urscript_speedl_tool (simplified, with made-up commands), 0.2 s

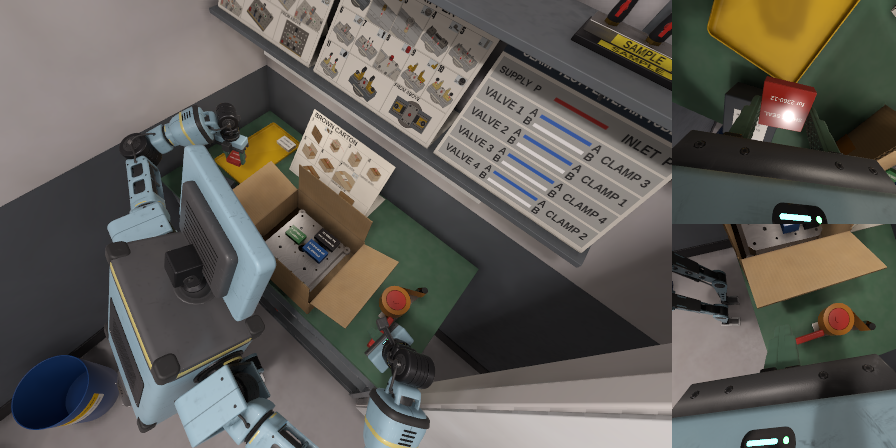R 205 901 173, -21 84 51, 73 -22 65, 0. L -289 1019 855, -2 100 -2, 93 1 -36, 56. Base. Camera 2038, 10 87 49, 99 -11 0

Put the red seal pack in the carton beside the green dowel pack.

right: speedl(in_tool([0.000, 0.000, 0.000, 0.00, 0.00, 0.00]), a=5)
right: rq_move(255)
left: speedl(in_tool([-0.097, 0.070, -0.098, -0.02, -0.01, -0.69]), a=5)
left: rq_move(148)
set_base([0.000, 0.000, 0.00])
